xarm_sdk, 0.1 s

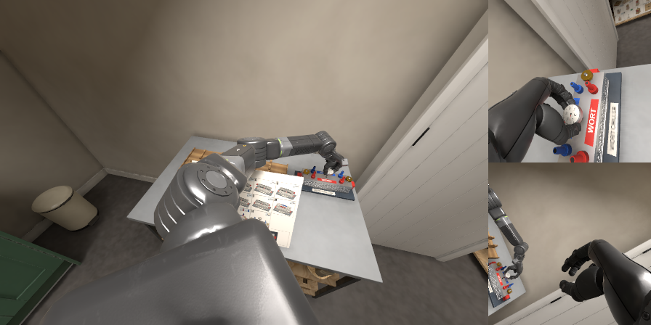R 481 -29 582, 38 55 -74, -9 82 56, 14, tips 15 32 124, 24 61 126, 6 62 125, -10 40 66, -21 39 60. L 614 409 115, 1 0 -100, -100 1 -1, 31, tips 15 -23 124, 23 -69 125, 5 -69 125, -10 -43 56, -22 -42 51. Base. Head 67 44. Camera 27 77 702, 27 66 -70, 92 -39 -1
right.set_servo_cartesian([480.8, -29.5, 581.9, 143.1, 21.5, 170.9])
right.set_gripper_position(122)
right.move_thumb(15.3, 32.4, 124.4)
right.move_index(24.2, 60.9, 125.8)
right.move_middle(6.2, 61.5, 125.0)
right.move_ring(-9.9, 40.5, 65.9)
right.move_little(-21.0, 38.8, 59.8)
left.set_servo_cartesian([614.1, 408.7, 114.8, -179.6, -0.3, -90.5])
left.set_gripper_position(273)
left.move_thumb(14.9, -23.4, 124.0)
left.move_index(22.7, -69.4, 125.2)
left.move_middle(5.1, -69.1, 125.0)
left.move_ring(-10.3, -43.1, 56.0)
left.move_little(-22.0, -41.6, 50.9)
base.move(0.0, 0.0, 0.0)
head.move(67.1, 44.4)

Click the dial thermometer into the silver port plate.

right.set_servo_cartesian([480.6, -29.4, 582.0, 143.2, 21.6, 170.9])
right.move_thumb(15.3, 32.5, 124.4)
right.move_ring(-10.0, 40.7, 66.1)
right.move_little(-20.7, 38.8, 59.8)
left.set_servo_cartesian([612.9, 409.1, 115.1, -180.1, -0.1, -90.5])
left.set_gripper_position(138)
left.move_thumb(21.0, -67.6, 103.9)
left.move_index(20.3, -44.2, 116.2)
left.move_middle(5.1, -46.6, 115.1)
left.move_ring(-10.7, -42.6, 55.7)
left.move_little(-21.6, -41.6, 50.8)
